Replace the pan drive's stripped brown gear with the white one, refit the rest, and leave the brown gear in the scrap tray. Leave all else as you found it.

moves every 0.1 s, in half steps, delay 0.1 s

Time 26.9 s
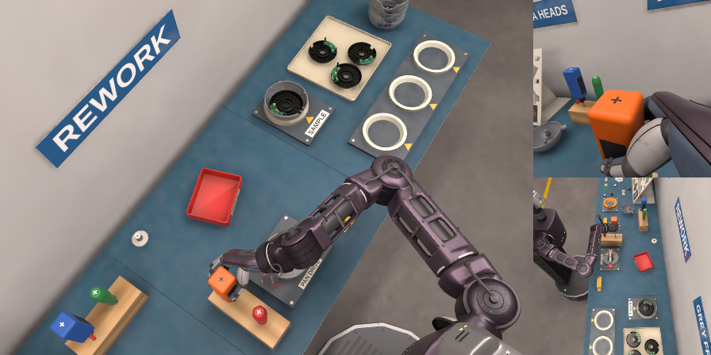C565 R462739295455567442421499561037t513513605i517563606m504563606r490563602l477559591e551729348

hold
R501500496
R501512496t501526493m500491497r500497499l501499500e503504500
R501526496i500487497e506508502
R501534498e506520499
R501536498e504524498
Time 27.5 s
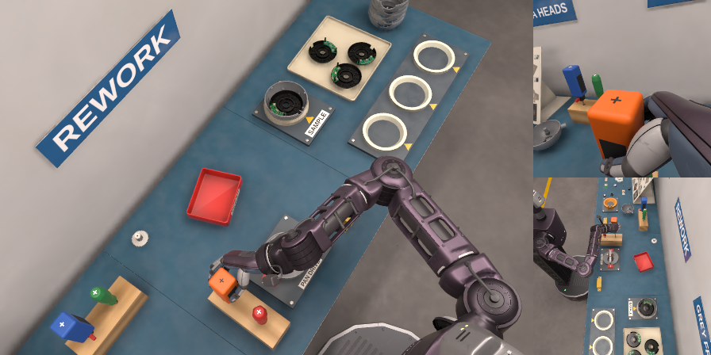C565 R463742294455567442421499561037t513513605i518563605m503562605r489562602l477559591e552729348

R500532497
R501532496
R501526496502500501500
R501520496
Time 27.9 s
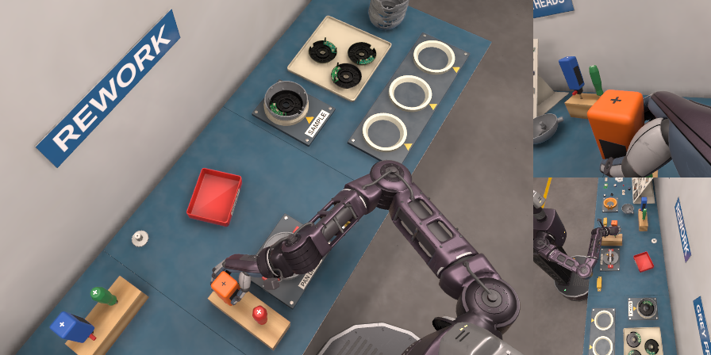C565 R463749294455567442421499561036t513513605i518562605m503562605r489562602l477559591e553734348

R500512497
R500508497
hold
R501500498
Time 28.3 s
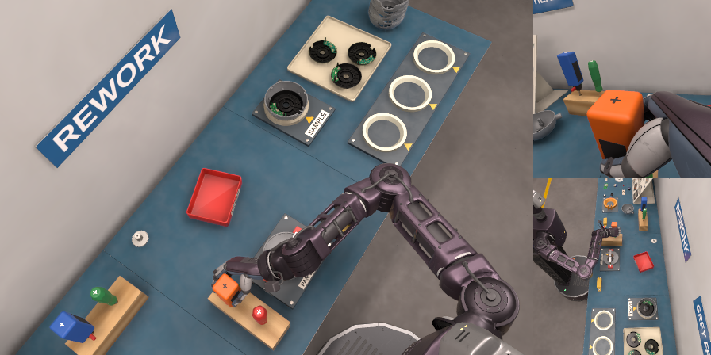C565 R463753294454567442421498561036t513513605i518562605m503562605r489562602l477559591e553737348

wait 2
R500500497t500520496i500491499m500493499r500498500
Rt500507499i500497499m500498499r500499500l501500500
Rt500499500i500501500m500501500r500501500l500501500
Rt500497500i500503500m500503500r500503500l500503500
Rt500496500i500505500m500505500r500505500l500505500
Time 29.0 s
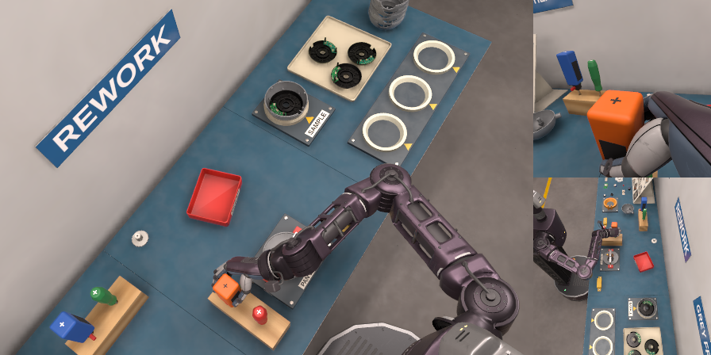C565 R463753295454567442421498561039t513512605i518563605m503563605r489563602l477560592e553737348

Rt500493500i500509500m500509500r500509500l500514500
Rt500495500i500506500m500507500r500507500l500511500
Rt500498500m500504500
R500500500t500501500l500502500
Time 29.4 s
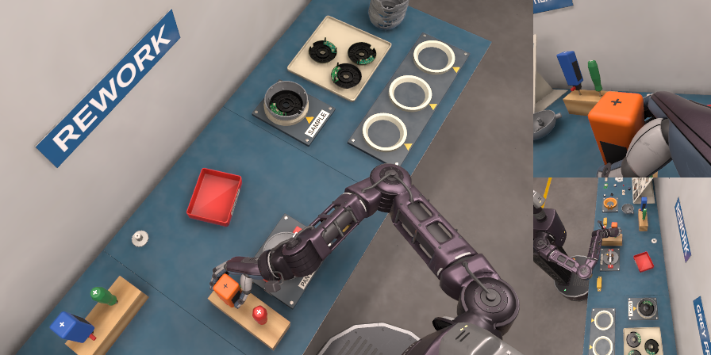C565 R463753294454567442421498561053t513506605i518572606m503572606r489571602l476572592e553737348

R507502513498500499500
R511506529
R508504532498502499500
R502502527500506500500
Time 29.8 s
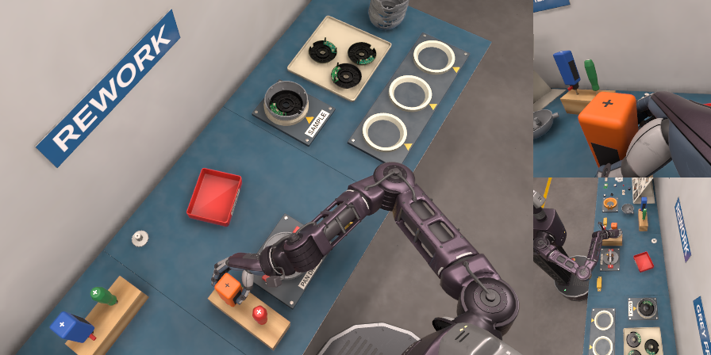C565 R464754298455567441421499561053t513506605i518572606m503572606r489572602l476575592e556737349

R500500520500512500500
R500500520500520500500
R500500520500526500500t500504500
R500500520500530500500t500506500e492502497
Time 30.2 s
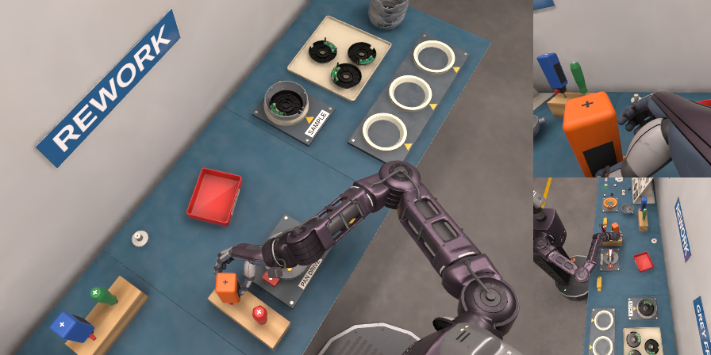C565 R464754303450567445426500567057t513502604i518572606m503572606r489572602l476574592e558738350

R497500518500532500500t500508500
R492500517500532500500t500511500
R488500509500526500500t501508500
R487500507502518501500t503506500
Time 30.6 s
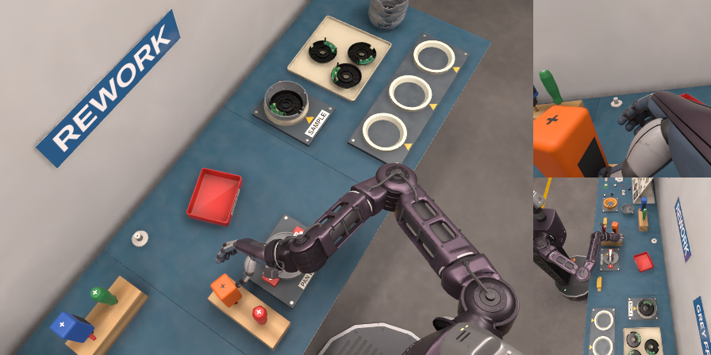C565 R464754308439567457442500582054t510506604i518572606m503572606r489572602l476574592e556739348

R498500516
R515500527500504500500
R540500521t501498501
R555500507t500496501
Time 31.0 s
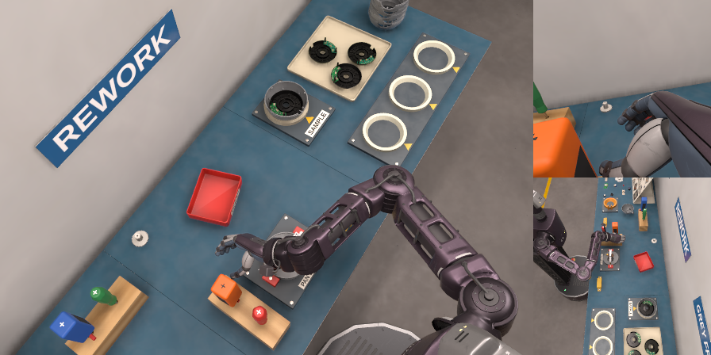C565 R464754312436567462449500586048t513511604i518572606m503572606r489572602l476574592e557740349

R540500498t500496500
R515500497
hold
hold
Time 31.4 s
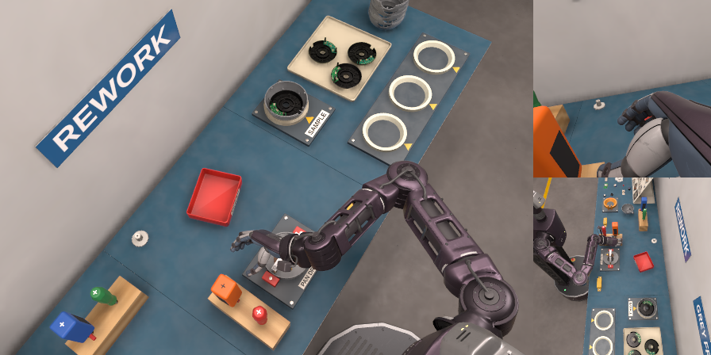C565 R472754313435566463450500586052t513507605i518572606m503572606r489572602l476574592e563740351

R500500497
Rt500498500i499503500m500495499r500499500
Rt500493501i498508501m500481491r500487496l501493501
Rt500487500i496513499m501470476r501468482l504474496
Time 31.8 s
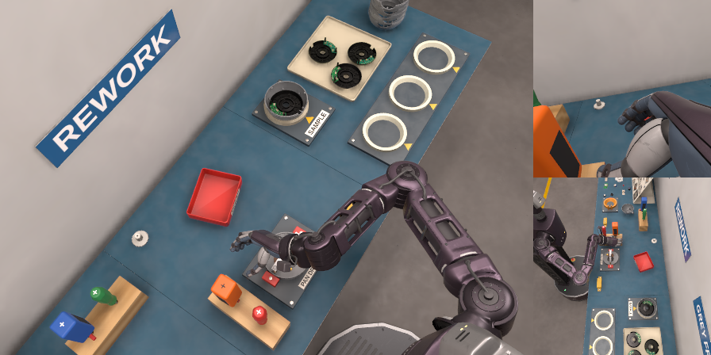C565 R471754313436567462450500586053t513506604i517574606m503569605r489571602l476574592e563740351

Rt500486499i496513498m502472467r502466466l506460478
Rt500490498m501485469r502477463l504469462
Rr501492475l502487465
Rl500499481
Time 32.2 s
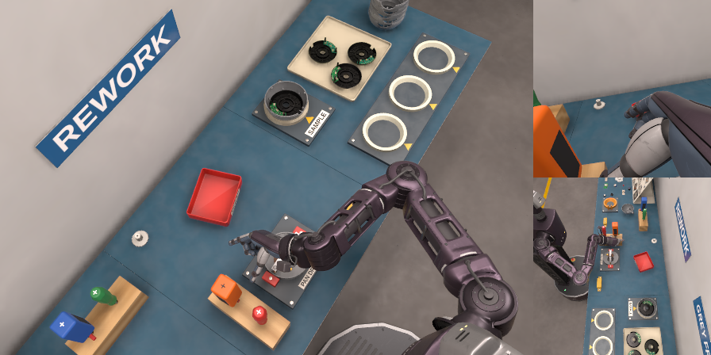C565 R471754313436567462449500586060t513491604i513589604m505537567r491534564l482532562e563740351

Rm500500497l500500496
R503502500501498498500t500509501i500495501r500501497l500501498
R521510511504488495500t500517501i500489501e537490514
R543520523508476493500i500487501e567480521
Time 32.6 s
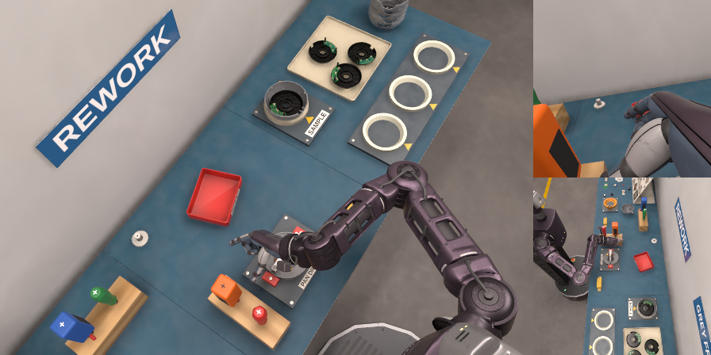C565 R472755314437567462448500585054t513495604i513585605m505537563r491533557l482533551e563740351

R554526529509470492500t500512500i500487500
R554528529509470492500t500514500i500487500
R552526528507470491500t500513500i500488500
R552526528507470490500t500505500i500489500
